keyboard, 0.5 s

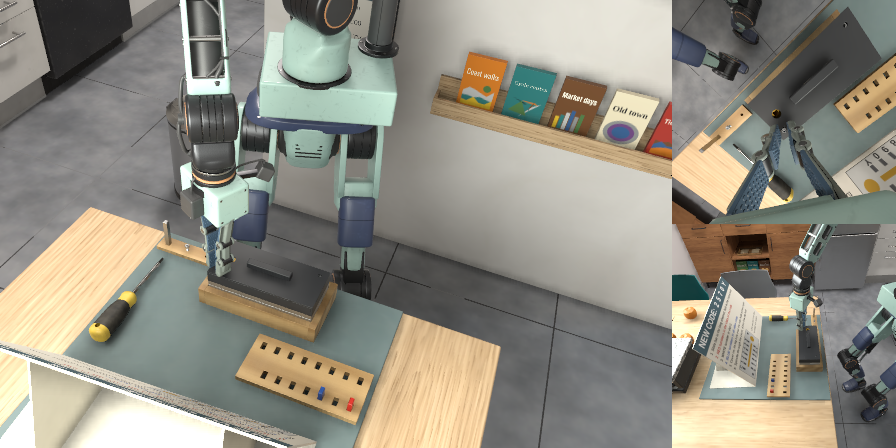R -128 762 713, 0 100 0, 68 0 -73, 14. Base. Camera 864, 6 68 73, 100 -9 0

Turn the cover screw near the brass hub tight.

> x14
